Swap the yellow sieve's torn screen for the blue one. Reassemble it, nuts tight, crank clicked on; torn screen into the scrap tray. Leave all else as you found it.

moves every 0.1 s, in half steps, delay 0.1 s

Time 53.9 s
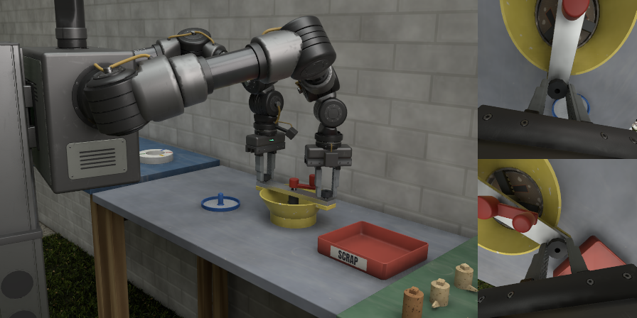C513 R556602567500600500599500515029e533508514 L519602605500600500431500428030e469513634

R500494500500386500500e498494501 L498496501500386500500
R500496500500426500500 L498496501500426500500
hold
R500500500500494500500
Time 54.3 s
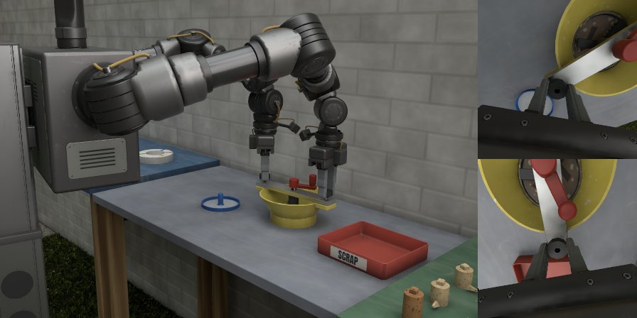C513 R556602567500600500562500578029e532507514 L519602605501600500499500400030e469513634

L500500500501500502500
hold
L500500500500500500500
hold
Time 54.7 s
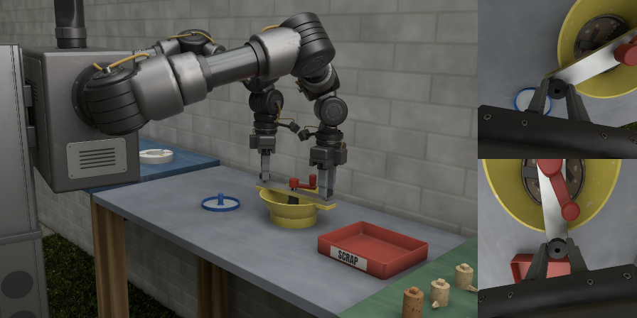C513 R556602567500600500560500580029e532506514 L519602605500600500501500400030e469514634

hold
R499478498 L498476501e497478497
R495458493 L497456508e489454500
R473456474499502498500 L485456540e477450524
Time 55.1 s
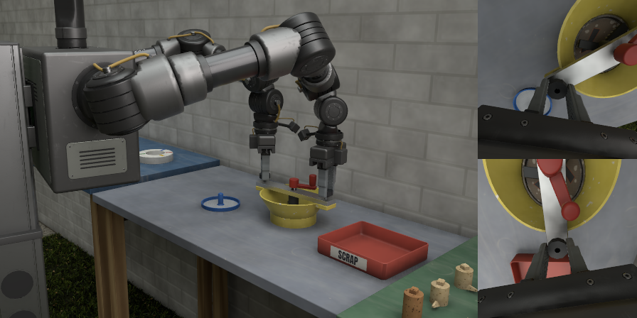C513 R556600567500600500560500580029e532506514 L519600605500600500501500400030e468512634

R447472452500504500500 L473476575500502500500e466468552
R433490436500504500500 L470492595500504500500e459484567
R431502432501504502500 L470502599e459494567
R434520435499504503500 L472514599500502500500e460504564
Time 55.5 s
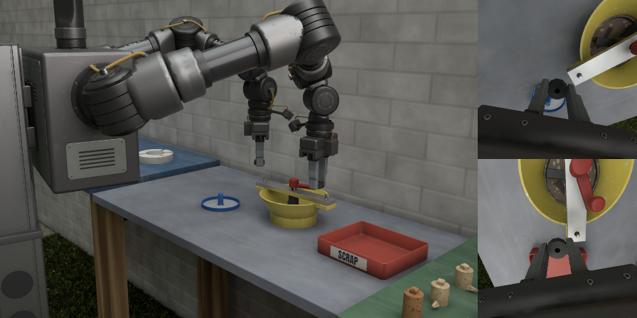C513 R548594558501600500562499579029e533499503 L515594618500600500499500400030e462505643

R441538441 L472528590500502500500e465516559
R459566460498502501500 L479558564e480544544
R480584482500502500500 L488582537e499560524
R493590494 L496594517
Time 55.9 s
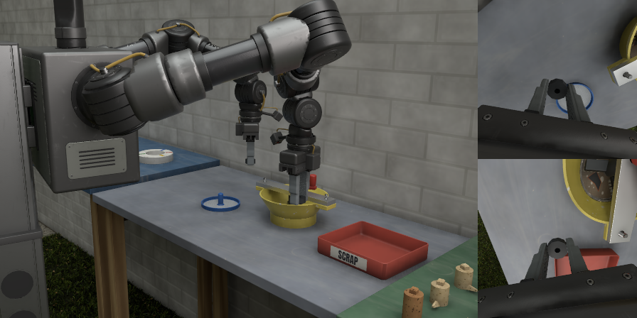C513 R536602546500600500563500577029e536502493 L509600636500600500498500400030e455509655

R499580498 L500586504
R499566498 L499572498
R500552500 L499556498
R500538500 L500542500
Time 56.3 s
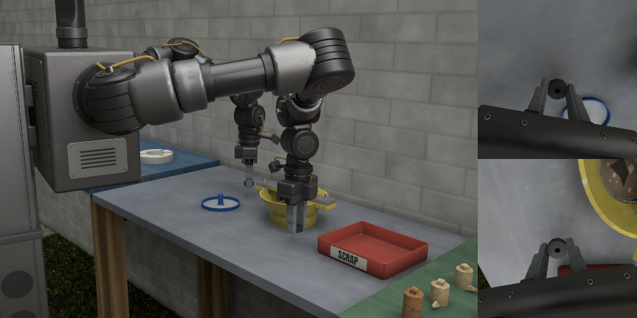C513 R535619545500600500564500577029e539514495 L509619638500600500498500400030e457521656

R500528500 L500530500500502500500
R500514500 L500516500
hold
hold
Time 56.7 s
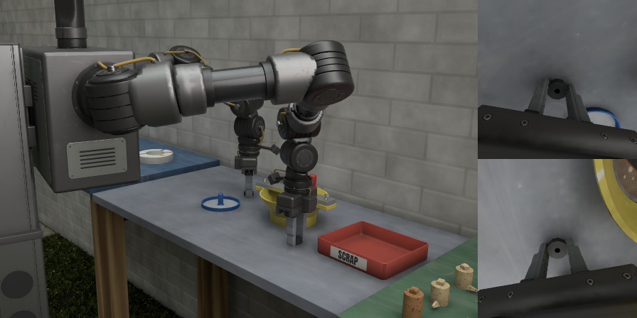C513 R535625545500600500564500577029e539519496 L509625638500600500497500400030e458526655

hold
R500500500500500500516 L500502500500500500523
hold
hold
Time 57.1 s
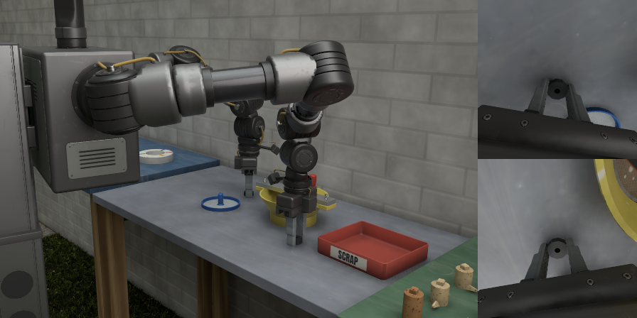C513 R535625545500600500564500577030e539519496 L509625638500600500497500400034e458526655

hold
R500496500 L499494498
R500478500 L499468498500506500500
R500458500500502500500 L500438500500512500500e493450503
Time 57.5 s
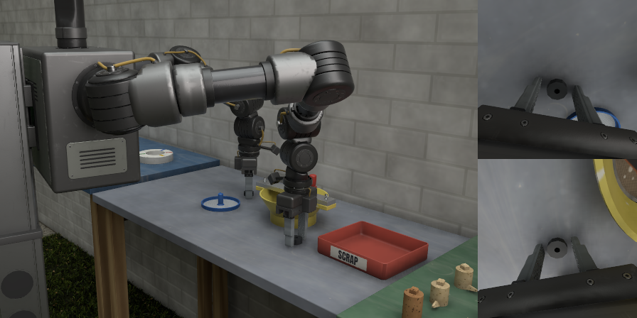C513 R535625545500600500564500577045e539519496 L509625638500600500497500400053e458526655

R501434497500510500500 L500408500500518500500e488428502
R506420493500524500500 L497390499500522500500e485418499
R513422484500550500500 L500380496500526500500e483412494
R519434478500572500500 L506384487500528500500
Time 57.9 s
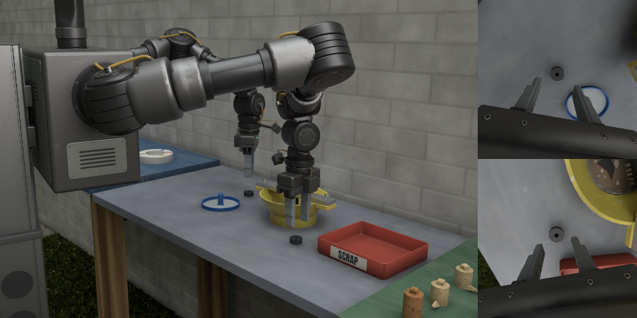C513 R536610545500600500573500569045e538511493 L509605638500600500483500401053e456513656

R524448474500584500500 L522406457500532500500
R526462473498586501500 L540440425501536502500
R526468473500588500500e497488469 L552472401501536502500
R526470473500588500500e496486467 L557492392500534500500
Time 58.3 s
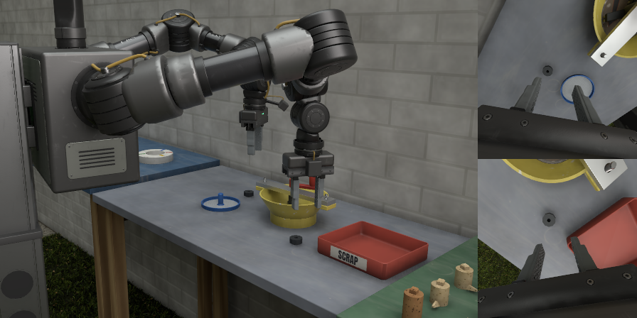C513 R541600539500600500599500515045e537505485 L514588627500600500460500408053e457500648

R524472474500586500500e497492469 L555502391500534500500
R521472477500582500500e496492474 L553504394500534500500
R517474478500572500500 L548504402500530500500
R516478481500562500500 L545502410499526498500
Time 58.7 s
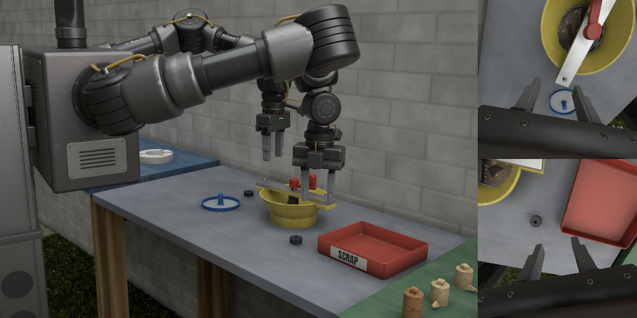C513 R546594534500600500590500456045e537503478 L526588605500600500439500421053e468500627

R514484486500550500500 L535502429499522498500
R511486489498540501500 L527502447500518500500
R506490493498522501500 L515500473
L505500492
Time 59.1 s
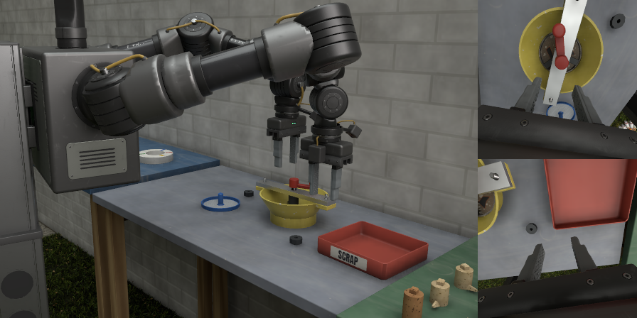C513 R549591531500600500570500428045e536503474 L533588591500600500428500431053e473504609

L500500500499500498500
R499500503
hold
L500504500
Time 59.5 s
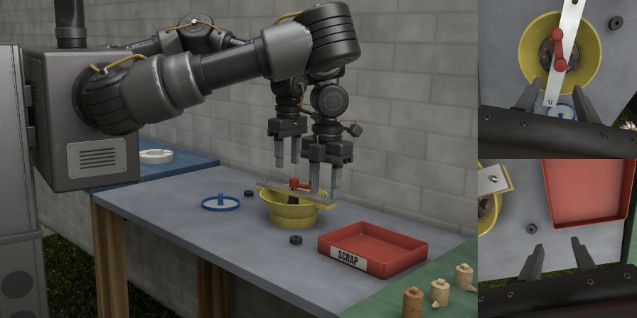C513 R549591531500600500569500428045e536503474 L533588591500600500428500431053e473504608

L500524500
L499546503
L499560503
L501564502
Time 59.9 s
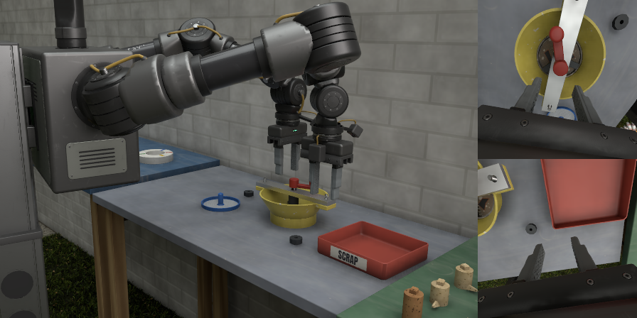C513 R549591531500600500569500428045e536503474 L533595591500600500428500431053e474507609

L500560500
L500552500
L500538500
L500526500
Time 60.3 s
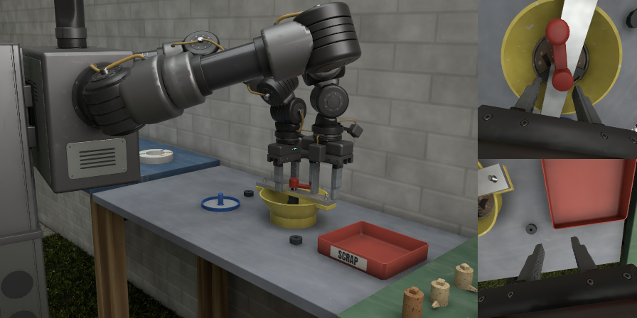C513 R549591531500600500569500428045e536503474 L533607591500600500428500431053e476516609

L500514500
hold
hold
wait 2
R500500500500500500489 L498500501500500500474
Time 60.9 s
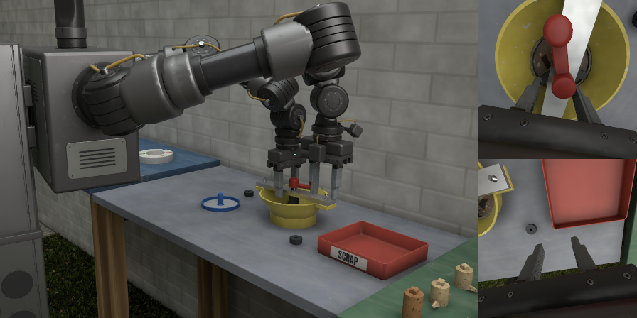C513 R549591531500600500569500428045e536503474 L533609591500600500428500431053e476518609

hold
hold
hold
hold
hold
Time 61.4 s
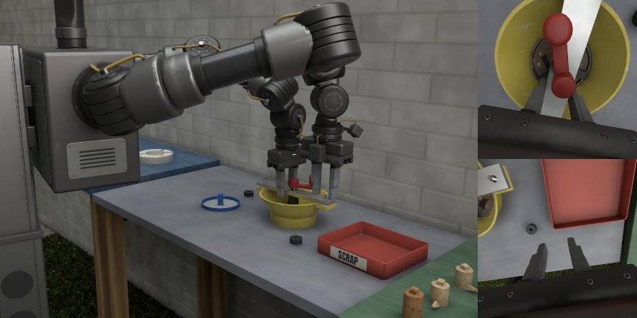C513 R549591531500600500569500428034e536503474 L533609591500600500428500431036e476518609

L500496500
L500484500
L500468500
L499446498
L499428498
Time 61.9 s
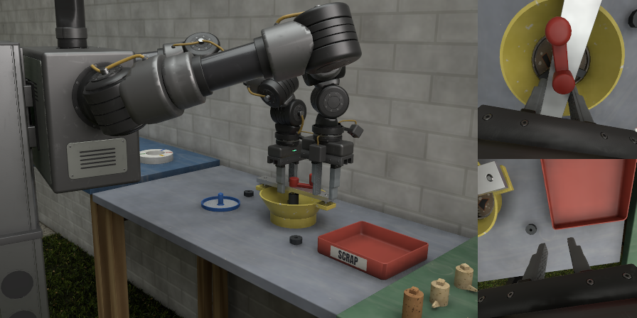C513 R549591531500600500569500428034e536503474 L533605591500600500428500431036e476516609

L500408500
L498398505
L486406525e477428519
L472426549
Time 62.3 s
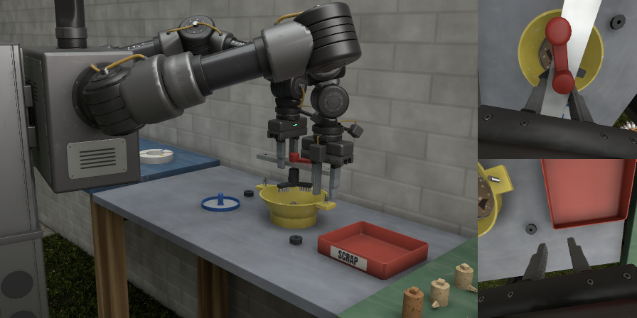C513 R549591531500600500569500428034e536503474 L533587592500600500428500431036e474505609

L458456576
L452482591
L447498597
L447498597
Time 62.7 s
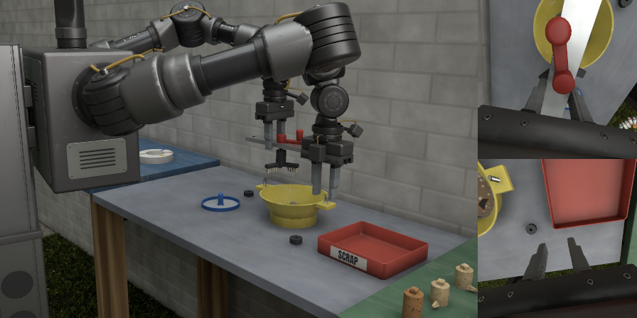C513 R549591531500600500569500428034e536503474 L524580607500600500428500431036e467495624

L445496596e451484590
L445496596e446484583
L445496596e446488577
R498498505 L447498595e446490570
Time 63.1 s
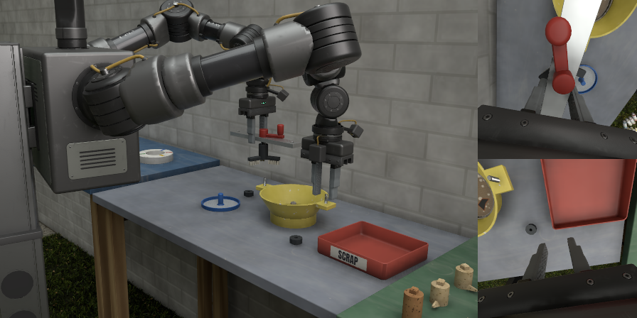C513 R549591531500600500569500428034e536503474 L513580628500600500428500431036e457492643

R494500528 L447496597
R487502556 L447496597
R483502584 L446498598
R479502600 L446498598
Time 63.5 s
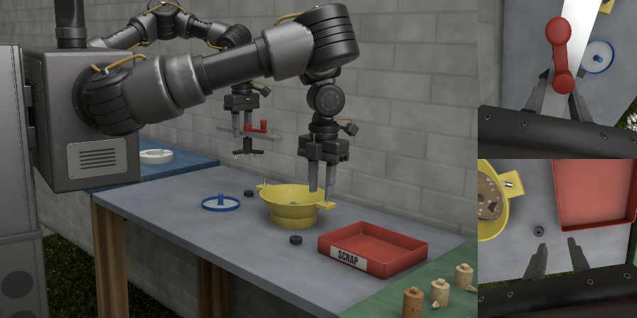C513 R547591538500600500569500428034e537503480 L502579648500600500428500431036e445491658

R478502609 L446498598e441496546
R479500607e484494605 L449496595e444496539
R478502605e473484607 L450496588e449498535
R480500604e469490604 L455496579
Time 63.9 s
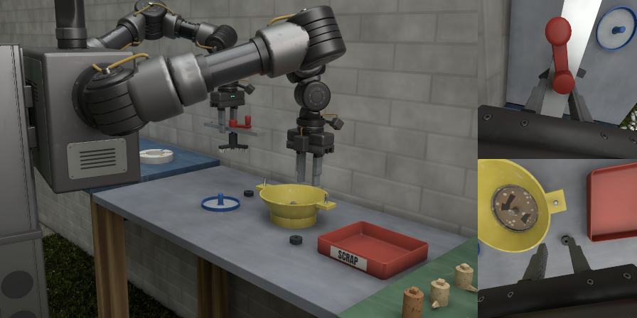C513 R543591561500600499569500428034e535503501 L491580668500600500428500431036e433491668

R480502600e468500596 L464498563
R483502590 L473496547e476508520
R486502570 L488496524
R490500551 L496496506
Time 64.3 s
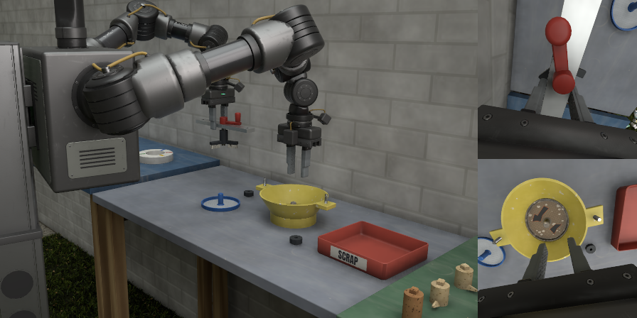C513 R539592581500600499569500428034e528502522 L484580681500600500428500431036e425492673

R494500528
hold
hold
hold
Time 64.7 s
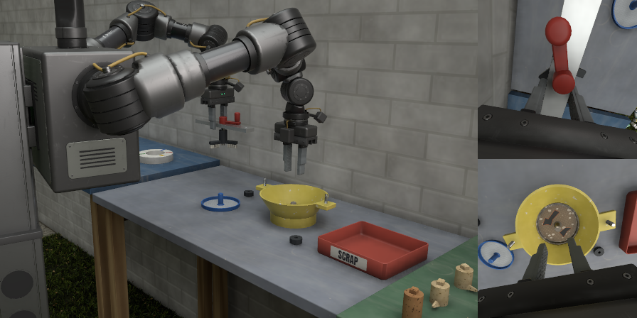C513 R538592586500600500569500428034e525503529 L484580681500600500428500431036e424492674

hold
hold
R499528498
R499560498
R499584498
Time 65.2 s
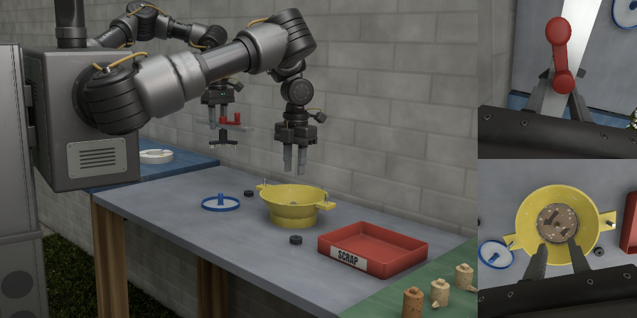C513 R538594586500600500569500428034e525505529 L484580681500600500428500431036e425492674

R500586500
R500576500
R499562498
R499546498
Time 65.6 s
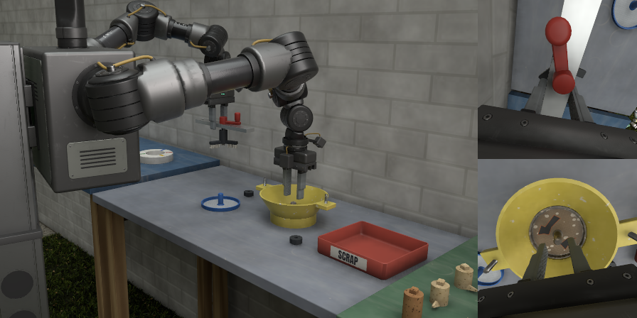C513 R538611586499600499569500428034e527516531 L484580681500600500428500431036e424492674

R499532498
R499516498
hold
hold
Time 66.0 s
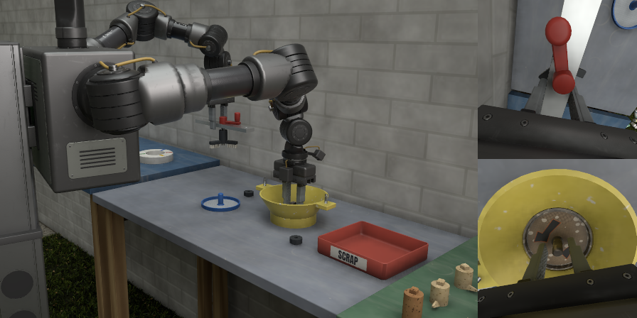C513 R538618586500600500569500428034e527521532 L484580681500600500428500431036e424492674

hold
hold
R500500500500500500472
hold
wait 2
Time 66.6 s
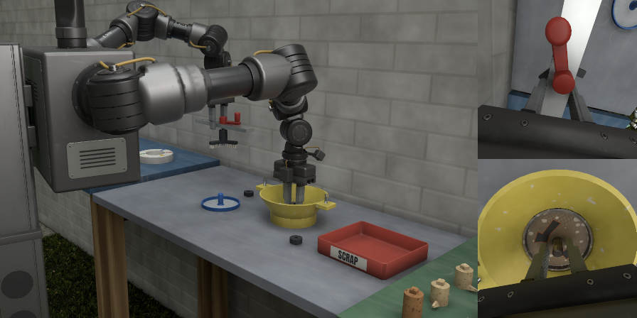C513 R538618586500600500569500428021e527522532 L484580681500600500428500431036e425492674

hold
hold
R499496498
R499478498
R500456500
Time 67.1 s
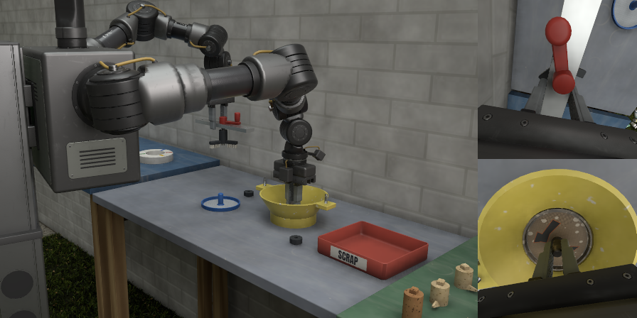C513 R538618586500600500569500428014e527521532 L484580681500600500428500431036e425492674

R500428500
R500408496
R512400480
R525406458500500500500
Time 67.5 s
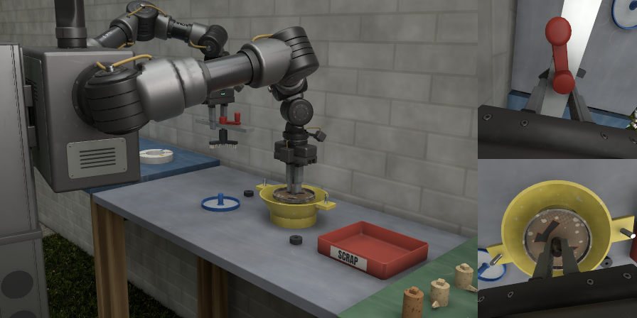C513 R538602586500600500569500428014e527513529 L484580681500600500428500431036e425492674

R547442426e518450431
R563482403
R572502391
R572504391
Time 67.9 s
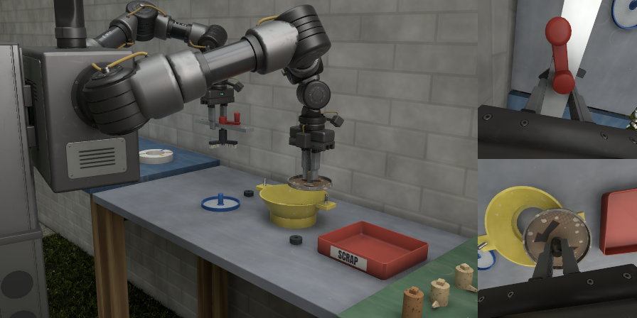C513 R549593570500600500569500428014e531503516 L484580681500600500428500431036e424492674

R571504394
R570504392
R569504394
R569508394
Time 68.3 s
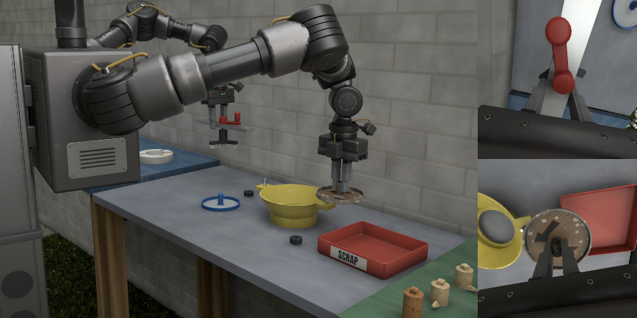C513 R564594548500600500569500428014e536503498 L484580681500600500428500431036e424492674

R562522405
R550536423
R530546454e510538475
R514546480
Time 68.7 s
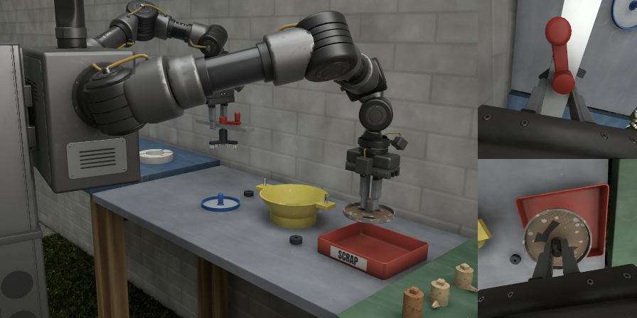C513 R576599529500600500569500428014e538506486 L484580680500600500428500431036e424492674

R502530495
hold
hold
R499498498
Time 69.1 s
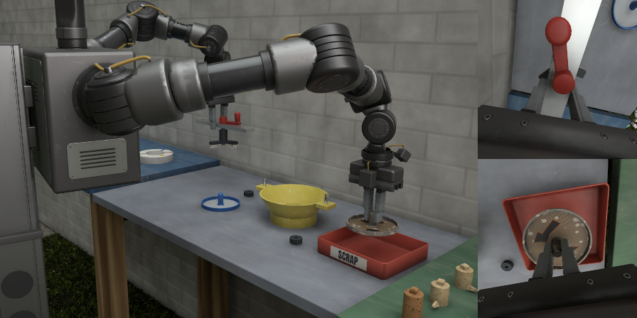C513 R576604528500600500569500428014e539511485 L484580681500600500428500431036e424492674

hold
R500504500
R500528500
R498552501e508548499
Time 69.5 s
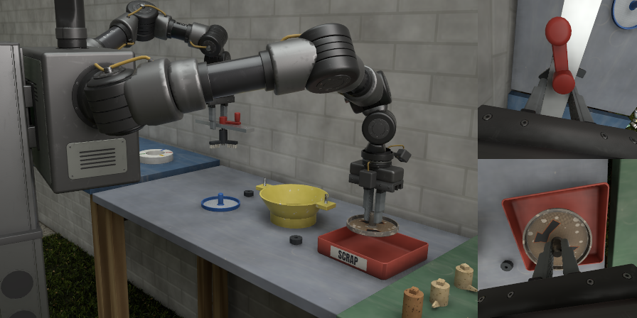C513 R577605528500600500569500428014e539512485 L484580681500600500428500431036e424492674

R499564498
R501560497
R500546500
R498532501
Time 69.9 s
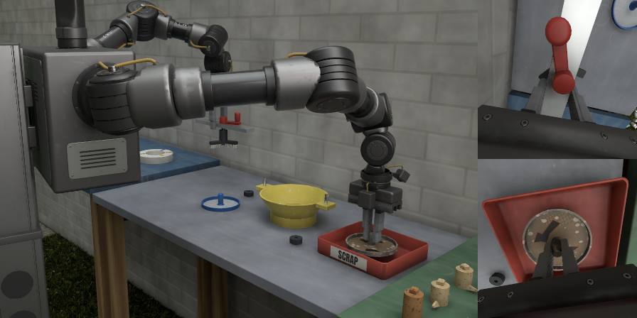C513 R577618528500600500569500428014e540521486 L484580681500600500428500431036e424492674

R497516499
hold
hold
R500500500500500500520
hold
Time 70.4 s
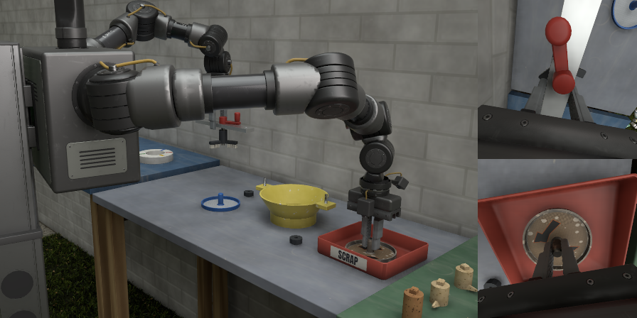C513 R577621528500600500569500428014e541524486 L484580681500600500428500431036e424492674

hold
hold
R499494498
R499466498
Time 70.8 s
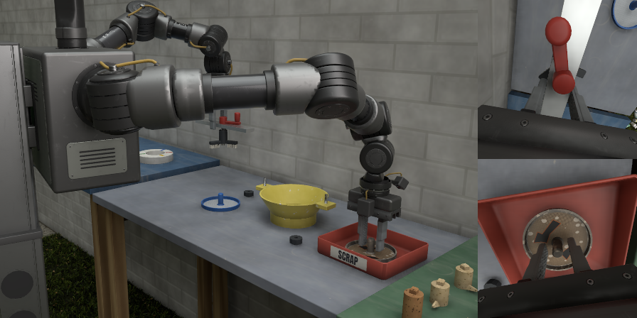C513 R577621528500600500569500428034e541524486 L484580681500600500428500431036e424492674

R498432501
R495400504
R484388515
R456414542
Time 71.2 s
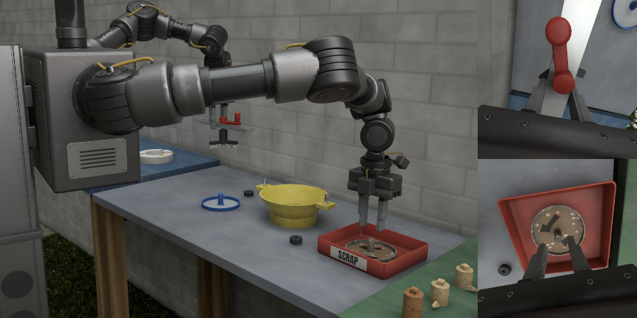C513 R576606529500600500569500428034e540516484 L484580681500600500428500431036e425492674

R425456572
R410488588e494484545
R407496593
R405498594e491490566
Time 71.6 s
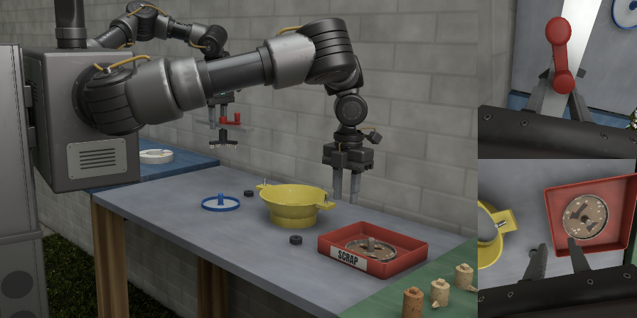C513 R561597544500600500569499428034e538509489 L484580681500600500428500431036e424492674

R405500592e486482574
R403500593e480484583
R403500593
R405500594
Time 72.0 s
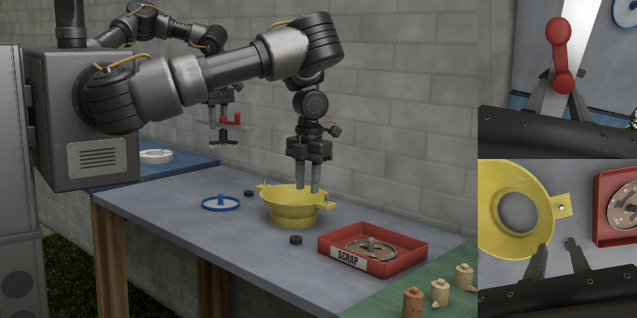C513 R541597563500600500569499428034e535506505 L484580681500600500428500431036e425492674

R407500593
R407500592
R405498592
R405498592e445500596
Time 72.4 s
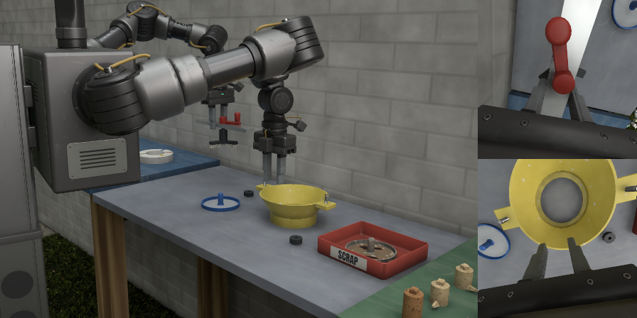C513 R521597583500600499569500428034e529507524 L484580681500600500428500431036e425492674

R405500594e430486597
R405500594e423486594
R408500589
R416506582
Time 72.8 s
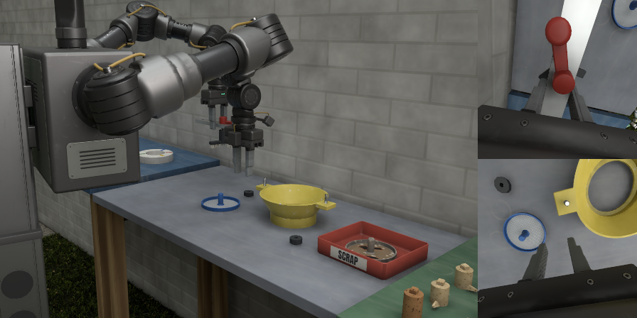C513 R501597603500600499569500428034e515506544 L484580681500600500428500431036e425492674

R427518571
R452532548
R475540525
R492528507
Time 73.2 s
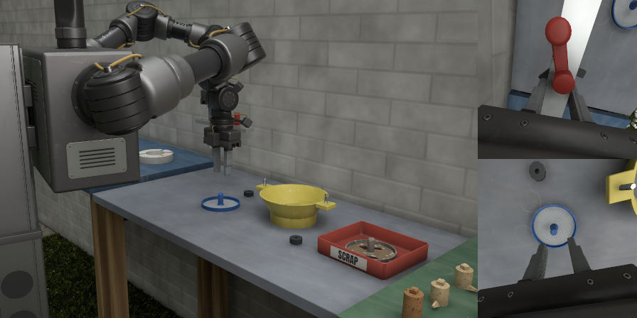C513 R488602616500600499569499428034e501510558 L484580681500600500428500431036e425492674

hold
R501500497
hold
hold
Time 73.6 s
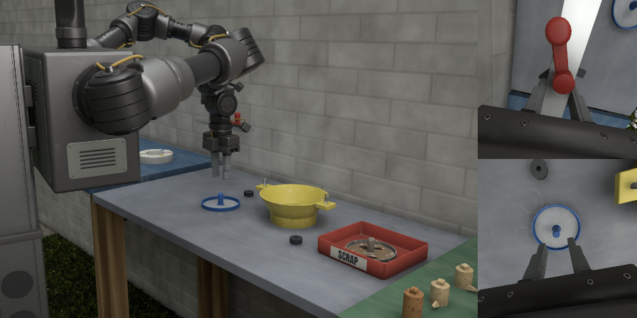C513 R488604616500600500569500428034e500513560 L484580681500600500428500431036e425492674

hold
hold
R499520498
R498542501
R498556501
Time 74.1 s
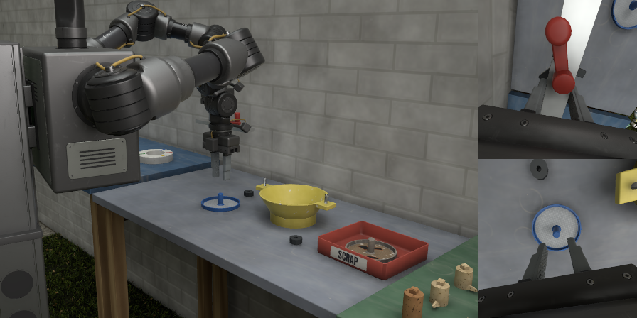C513 R488606616500600500569500428034e500514560 L484580681500600500428500431036e424492674

R498554501
R500548500
R499540498
R499530498
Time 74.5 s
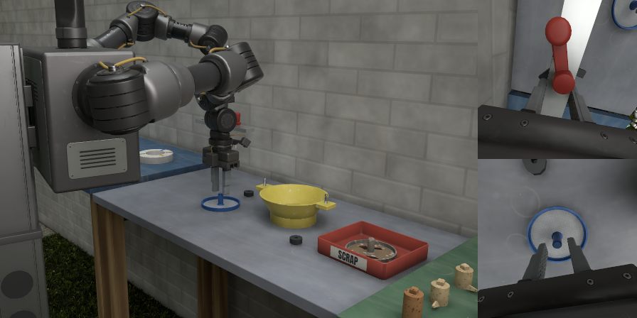C513 R488617616500600499569500428034e499522561 L484580681500600500428500431036e424492674

R499520498
R500510500
hold
hold
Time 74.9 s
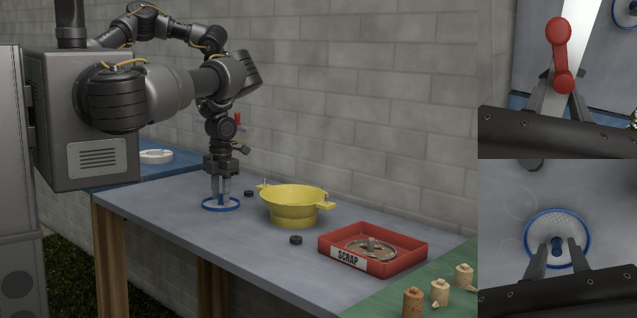C513 R488622616500600500569500428034e499525562 L484580681500600500428500431036e424492674

R499498498
hold
hold
hold
R499498498
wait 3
R499500498500500500473
hold
